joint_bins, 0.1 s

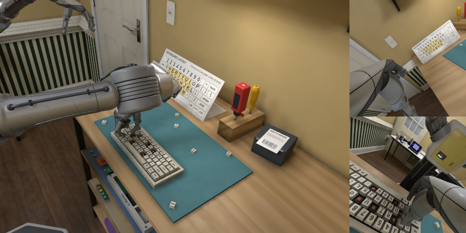R joints 93 45 -108 78 -44 91 39, 534 -150 52, -5 0 -100, -100 3 5, 9, tips 17 33 122, 18 70 124, 6 47 78, -11 44 69. L joints 55 74 -19 130 75 -100 59, 566 322 294, 0 0 -100, -100 0 0, 104, tips 9 10 133, 25 -112 135, 7 -113 135, -11 -113 131. Torso joints 713. Base. Camera 194 -836 675, 51 63 -58, 80 -60 5

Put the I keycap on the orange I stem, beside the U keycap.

131 115 129 125 123 132 121 30 128 128 128 128 128 128 128 128 128 128 128 128 128 128 128 128 128 128 128 255 128 128 128 128 128 128 128 128 128 128 128 128 128 128 128 128
